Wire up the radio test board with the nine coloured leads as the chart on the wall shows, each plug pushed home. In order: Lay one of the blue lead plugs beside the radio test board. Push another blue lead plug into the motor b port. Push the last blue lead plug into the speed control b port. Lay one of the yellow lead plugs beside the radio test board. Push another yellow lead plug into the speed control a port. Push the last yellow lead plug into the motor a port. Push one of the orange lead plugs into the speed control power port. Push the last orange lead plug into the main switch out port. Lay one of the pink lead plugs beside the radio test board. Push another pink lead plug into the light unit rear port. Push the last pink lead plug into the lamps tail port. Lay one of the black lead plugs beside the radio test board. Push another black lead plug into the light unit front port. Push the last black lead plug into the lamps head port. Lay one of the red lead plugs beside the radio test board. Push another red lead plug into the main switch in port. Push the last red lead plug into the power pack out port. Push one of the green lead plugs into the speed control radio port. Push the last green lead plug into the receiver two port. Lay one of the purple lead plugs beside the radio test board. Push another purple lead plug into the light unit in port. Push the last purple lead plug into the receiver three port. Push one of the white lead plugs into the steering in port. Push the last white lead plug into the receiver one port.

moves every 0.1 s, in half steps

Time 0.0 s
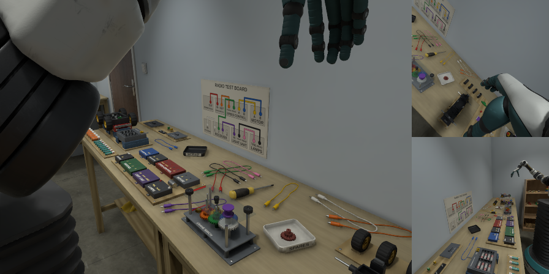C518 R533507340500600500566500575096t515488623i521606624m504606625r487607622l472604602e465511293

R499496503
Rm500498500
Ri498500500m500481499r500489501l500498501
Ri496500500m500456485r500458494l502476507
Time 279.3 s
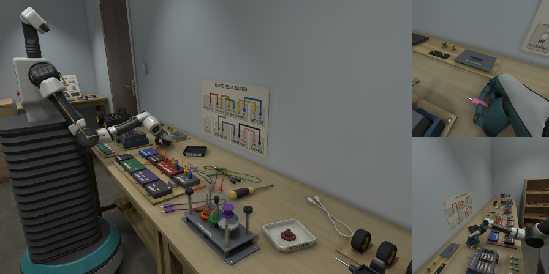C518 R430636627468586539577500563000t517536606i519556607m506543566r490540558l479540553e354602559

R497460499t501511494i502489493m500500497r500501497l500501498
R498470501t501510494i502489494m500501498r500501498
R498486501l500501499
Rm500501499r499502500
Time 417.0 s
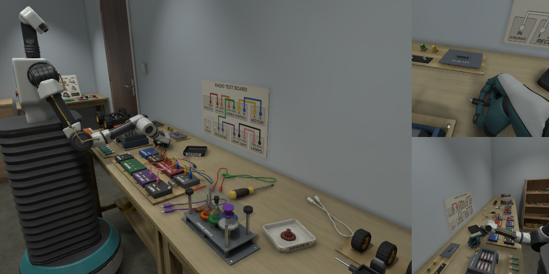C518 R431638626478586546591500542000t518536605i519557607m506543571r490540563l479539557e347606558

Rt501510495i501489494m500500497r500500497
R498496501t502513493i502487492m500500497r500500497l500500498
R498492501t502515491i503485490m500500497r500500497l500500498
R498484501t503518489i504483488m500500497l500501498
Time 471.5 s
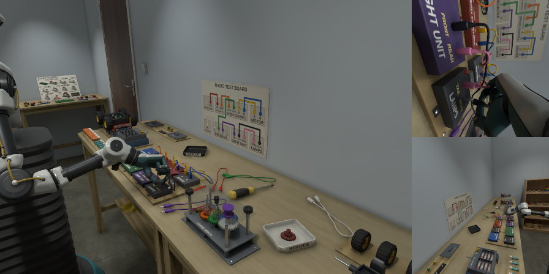C518 R459622478559569459562493578000t516535607i518556608m507545563r490543556l478542550e350600437

R498502501
hold
hold
hold
R503498501
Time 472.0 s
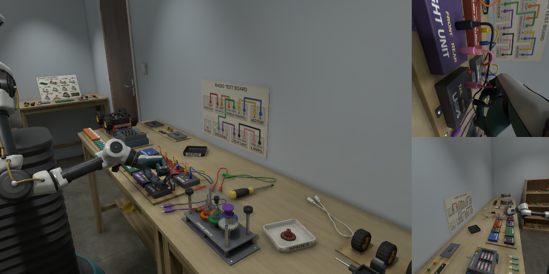C518 R459623478560568459562493578000t516535607i518556608m507545563r490543556l478542550e350600437

R504500500
hold
hold
hold
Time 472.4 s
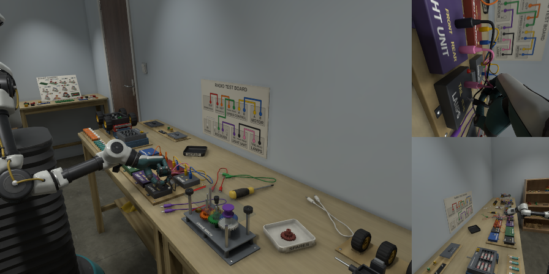C518 R460623478560568459562493578000t516535606i519556608m507545563r490543556l478542550e350600437

R503498501
R505498502
hold
R499500503
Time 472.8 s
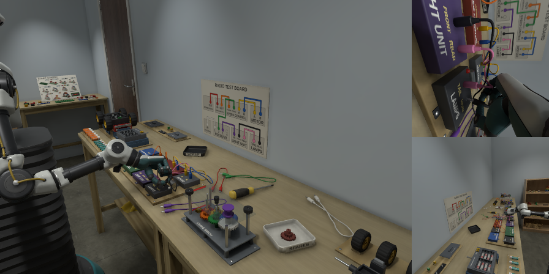C518 R461623478560568459562493579000t516535606i519556608m507545563r490543556l478542550e351600438

R495502503
R492500502t503515492i503486491
R487502502t504517490i504484489
R487502502t504519489i504482488
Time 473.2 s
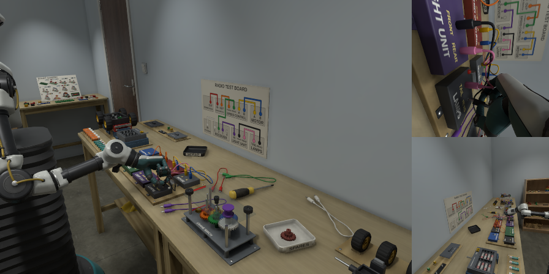C518 R460623478560568459562493578000t516535606i519556608m507545563r490543556l478542550e350600437

R489498505496500497500t505522487i505480486
R490496507495500494500t505524484i505478483
R488498508493500490500t505522486i505480485r500500499
R486498509492500488500t505524484i505478483
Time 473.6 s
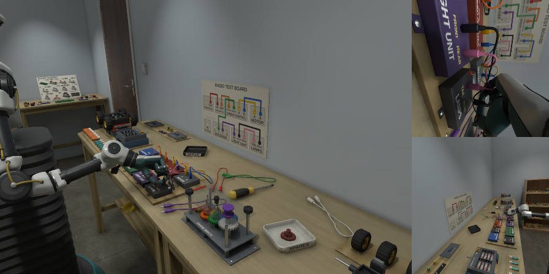C518 R458623479564564456561493579000t516536607i519556608m507545563r490543556l478542550e347602439

R486498509493500490500t506526482i506476481
R489500510493500490500
R492500506
Rt506526481
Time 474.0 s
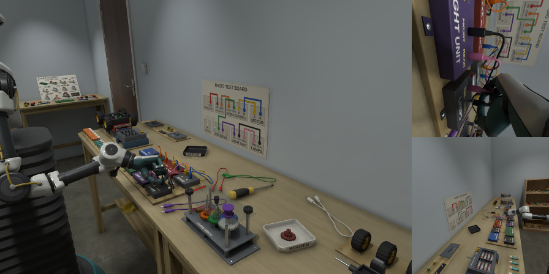C518 R457622480567558454561492579000t515536607i518556609m507545563r490543556l478542550e344604442

hold
hold
hold
hold
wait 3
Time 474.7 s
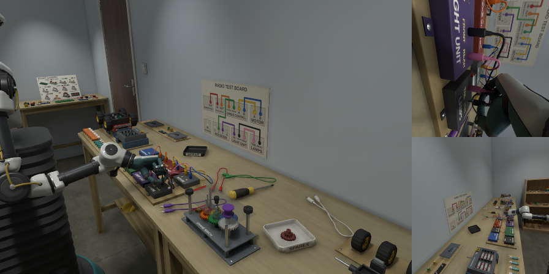C518 R457622480567558454561492579000t514536607i518556609m507545563r490543556l478542550e344604442

hold
hold
hold
hold
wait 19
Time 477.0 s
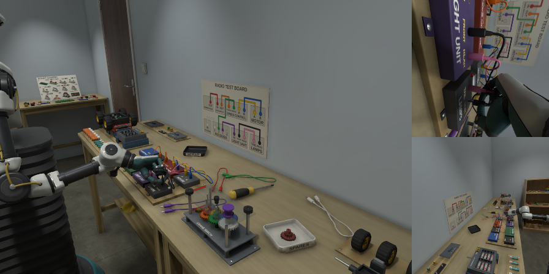C518 R457622480567558454561492579000t514536607i518556609m507545563r490543556l478542550e344604442

hold
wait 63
R495500503498500501500
R492504502497500499500
R492508502496500495500
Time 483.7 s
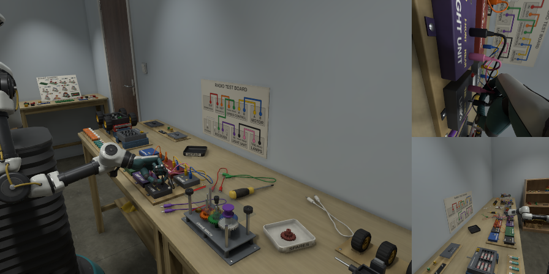C518 R457623480568557453561493579000t514536607i518556609m507545563r490543556l478542550e344604442

R492510502497502495500
R494510501498502496500
hold
hold
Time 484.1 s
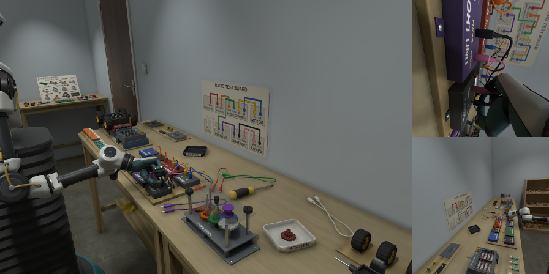C518 R457624480569554452561492579000t514536607i518556609m507545563r490543556l478542550e342605443

hold
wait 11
R496504500
R493508499
R494516496
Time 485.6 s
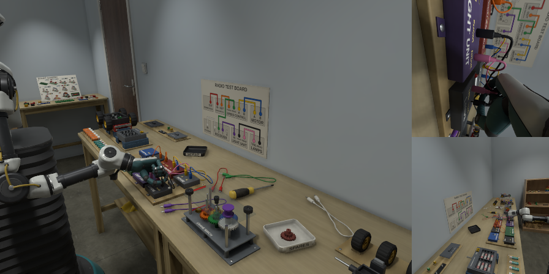C518 R457624480569554452561492579000t515536607i518556609m507545563r490543556l478542550e342605443

R493522495
R495522494499500503500
hold
hold
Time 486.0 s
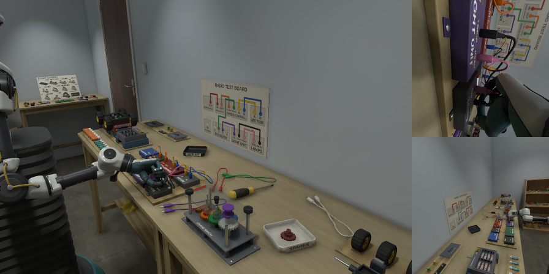C518 R457625480570554453560491579000t514537606i518557609m507545563r490543556l478542550e342605442

hold
R494510496
R494508496
R495502498
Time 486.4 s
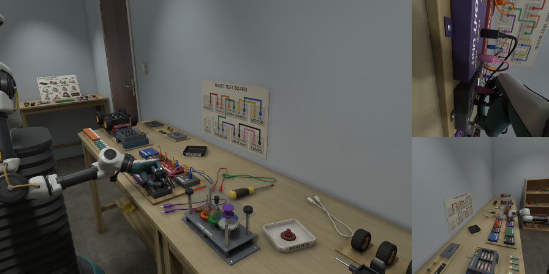C518 R457626480569554453560491579000t514537606i518557609m507545563r490543556l478542550e342605442

R494498501
R494492501
R494490501
hold
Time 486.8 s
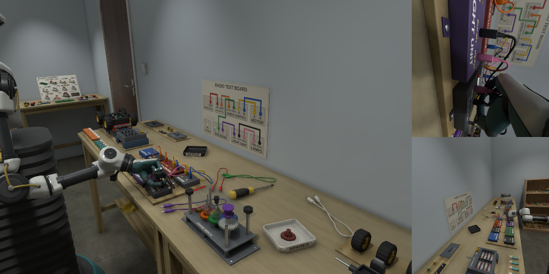C518 R457625480569555452561492579000t516537607i518557609m507545563r490543556l478542550e342605442

R494494501
R494500501t506526481i507474479
R494502501
hold
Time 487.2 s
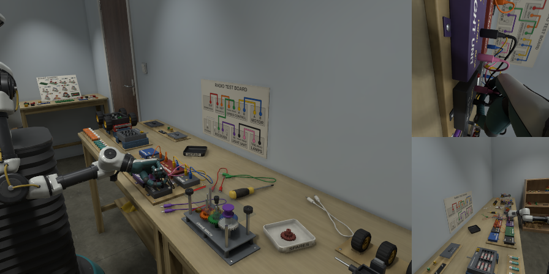C518 R456625480569554452561492579000t516537607i518557609m507545563r490543556l478542550e342605443

hold
R494500501t505523483i506476481m500500501r500499501l500500501
R494498501t504513493i503487490m500499505r500498504
Rt502500499i500501497m500499509r500498507l501498504
Rt502494501i500507498m500501508r500498508l501498505
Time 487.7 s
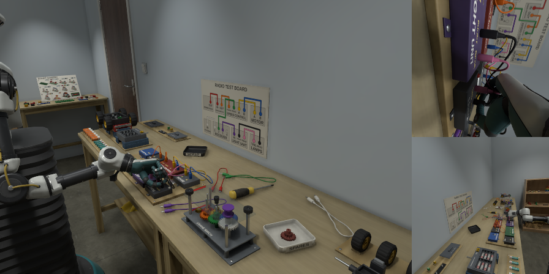C518 R456625479569555452561492579000t517536607i518559608m507544570r490541561l479540553e342605443

Rt501493501i499507499m500500503
Rt501494500i499505500m500500502r500499503l500499502
Rt500498499i499501500m500499503r500500502l500500502
Rt500500499i500499500l500500502
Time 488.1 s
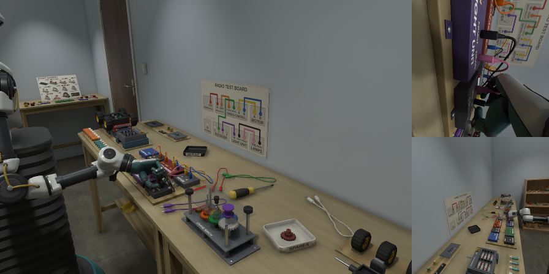C518 R456625479569555452561492579009t518530607i518564608m507544574r490540566l478539557e341605442

hold
Rl500500502
hold
R490484511
R479468526
R473444533
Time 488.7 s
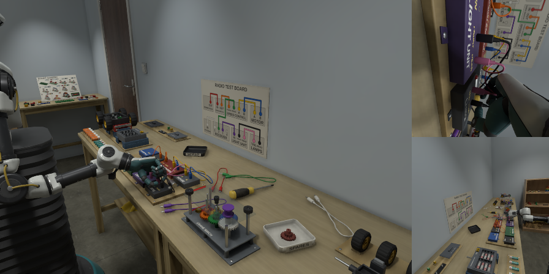C518 R455624481569555452561492579008t518530606i518563608m507543574r490540566l478539559e340606444

R476420529501502497500
R485400520501504497500m499500500
R492396511502504499500
R506396499504508505500
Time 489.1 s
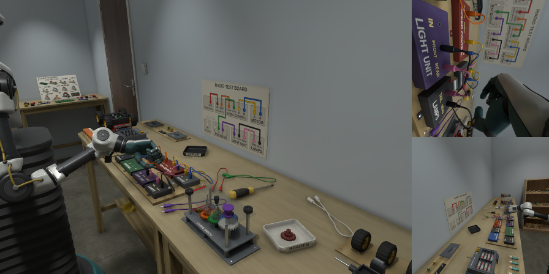C518 R451608485569554452562491578008t518530606i518564608m506543574r490540566l478539559e343607448

R521396492509518509500
R539410484516534515500
R553434477524548517500
R562456472531556518500
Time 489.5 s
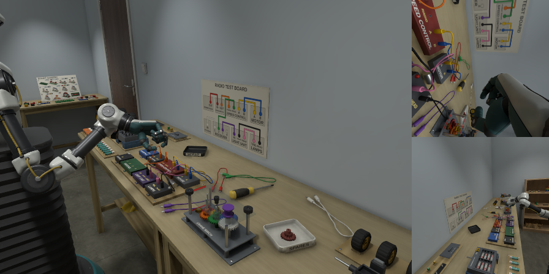C518 R457589482553565446577490563008t518530606i518563608m506543574r490540566l478539559e361602454

R564472472533560518500
R560484469533560518500
R561490466532562516500
R560492467531560514500
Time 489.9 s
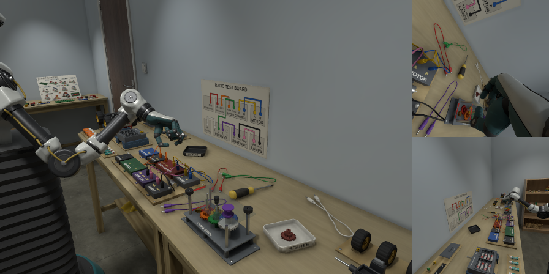C518 R469586476520583448597491523008t518530606i518563608m506543574r490540566l478539559e379593465

R554494470528556513500
R545494474525546510500
R536494478520538508500
R522494485512526506500
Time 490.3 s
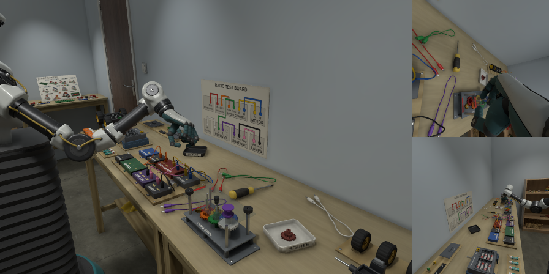C518 R478586471499591459600498492008t518530606i518563608m506543574r490540566l478539559e390581471

R506496495505512502500
hold
R496496502
hold
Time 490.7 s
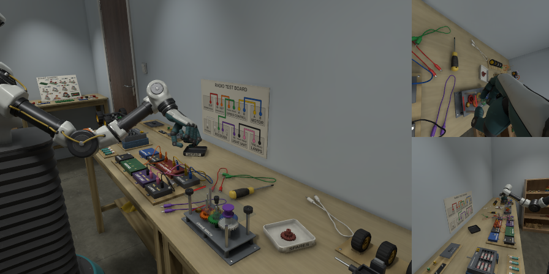C518 R480586470494593463599500483008t518530606i518563608m506543574r490540566l478539559e392579472

hold
hold
B504499500
B512496500
B523493501
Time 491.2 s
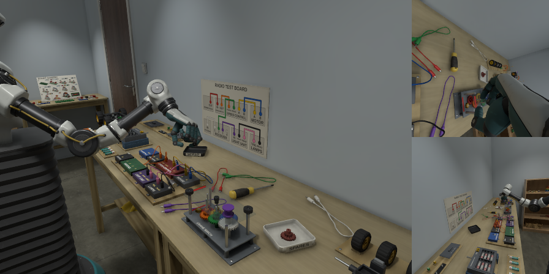C518 R481586470494593463599499483008t518530606i518563608m506543574r490540566l478539559e394579473

B532490501
B538489501
B540488501
B538488502
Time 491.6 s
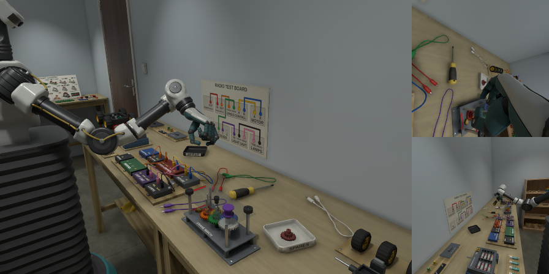C518 R497587476494593463599500484008t518530606i518563608m506543574r490540566l478539559e409579478

B534489501
B527492501
B516495500
hold
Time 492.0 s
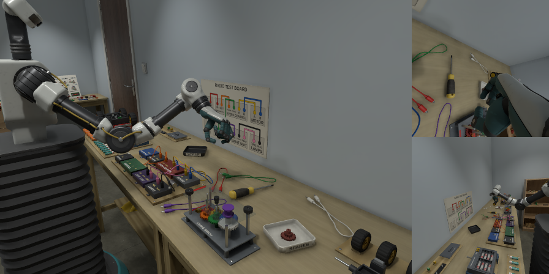C518 R509587481494593463599500484008t518530606i518563608m506543574r490540566l478539559e420580482

hold
hold
hold
hold
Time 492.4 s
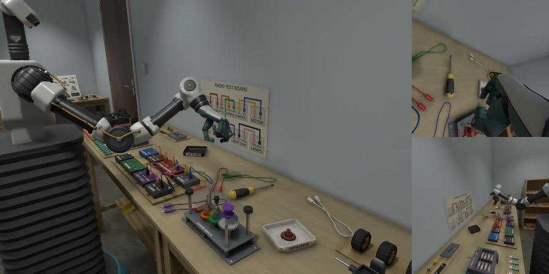C518 R507586480494593463599499484008t518530606i518563608m506543574r490540566l478539559e420579482

hold
hold
hold
hold
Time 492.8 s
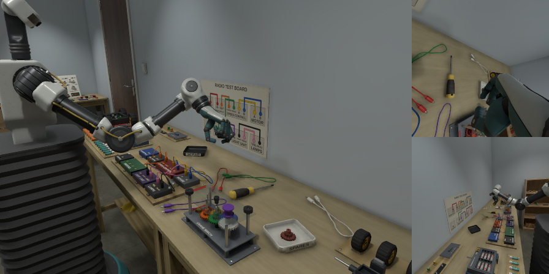C518 R508586480494593463599500484008t518530606i518563608m506543574r490540566l478539559e420579482

hold
hold
R498522501
R498550501
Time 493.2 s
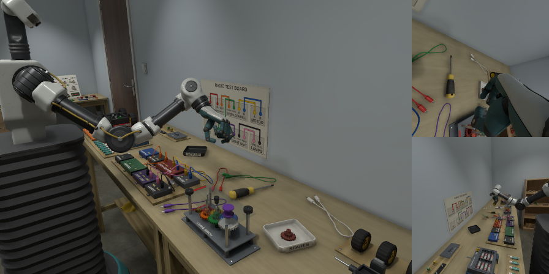C518 R508587480494593463599500484008t518530606i518563608m506543574r490540566l478539559e420580482

R497582499
R497592499499502498500
R497598499
R497596499
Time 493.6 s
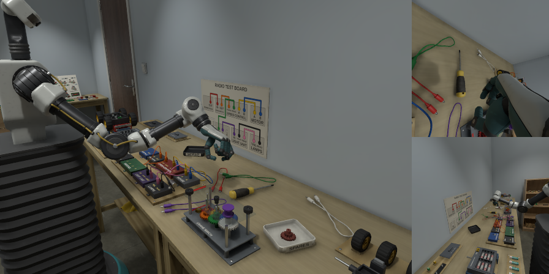C518 R508606480494593463599500483008t518530606i518563608m506543574r490540566l478539559e415586480

R497588499
R497576499
R498560501
R497544499501498502500
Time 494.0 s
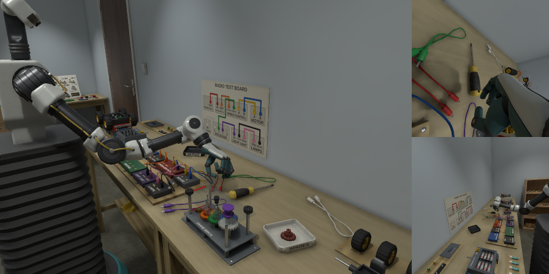C518 R509622480494593463599500483008t518530606i518563608m506543574r490540566l478539559e411590481

R497522499
hold
hold
hold
hold
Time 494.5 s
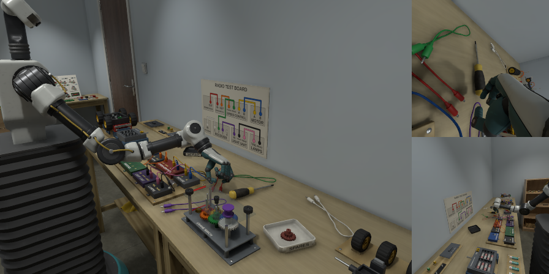C518 R508626480493593463599500484008t518530606i518563608m506543574r490540566l478539559e410590481

hold
R497494499
hold
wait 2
R502514523
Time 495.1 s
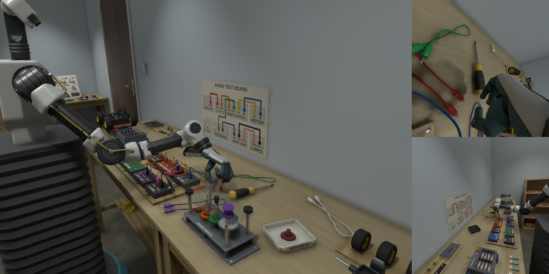C518 R509626480493593463599500484008t518530606i518563608m506543574r490540566l478539559e410590481

R508532545501498497500
R511540559
R509536551
R504528531
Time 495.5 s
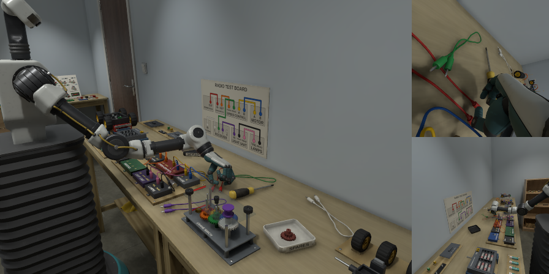C518 R511634490494593463599500485008t518530606i518563608m506543574r490540566l478539559e411589490

R500522509
R496512487
R493502472
R492498464
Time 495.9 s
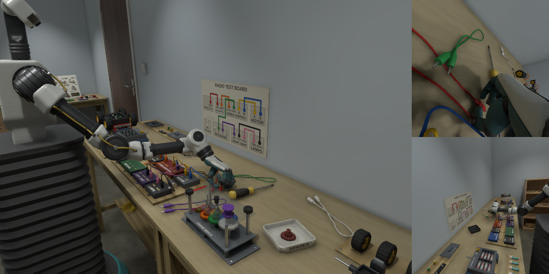C518 R511636487495593463599500485008t518530606i518563608m506543574r490540566l478539559e411589489

R491498467
R492498479
R497498493
R499498507t500500501
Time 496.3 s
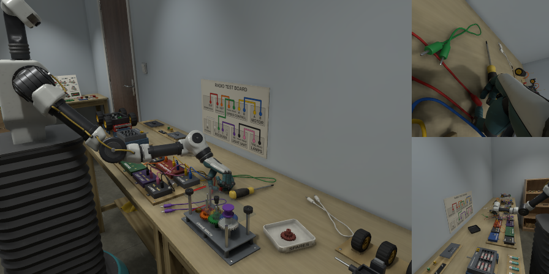C518 R510637484495593463599500485008t517530606i518563608m506543574r490540566l478539559e410590486

R500498518
R499496516
hold
hold
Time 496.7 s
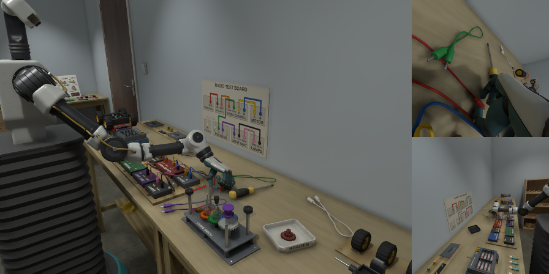C518 R510637486495593463599500485008t517530607i518563608m506543574r490540566l478539559e411590488

hold
hold
hold
R498496505
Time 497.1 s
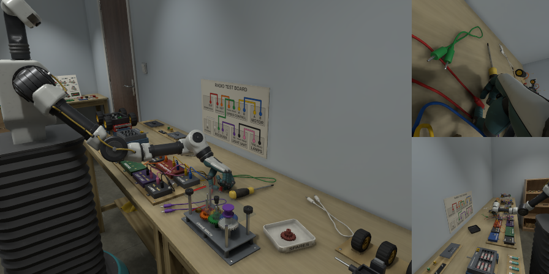C518 R510637486495593463599500485008t517530607i518563608m506543574r490540566l478539559e411590488

R500496509
hold
hold
hold
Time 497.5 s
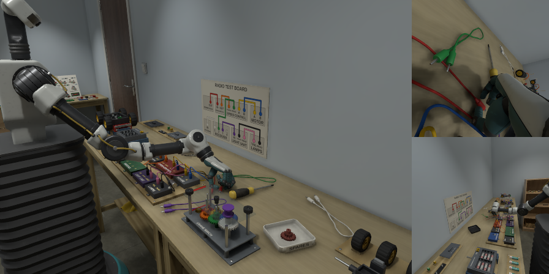C518 R511637487495593463599500485008t517530607i518563608m506543574r490540566l478539559e411589489

hold
R497500499t500505499i501495500
R496504502
Rt500504500i500495500
